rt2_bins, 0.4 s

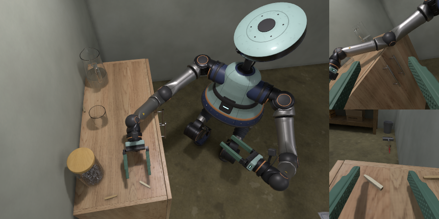R 756 -127 56, 67 68 -31, 71 -70 0, 80. L 439 113 130, -23 -97 -7, -88 24 -40, 80. Camera 938 129 917, -49 -34 -80, -59 81 1

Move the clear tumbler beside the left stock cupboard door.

0 130 138 111 127 127 128 121 128 128 128 128 128 128 0
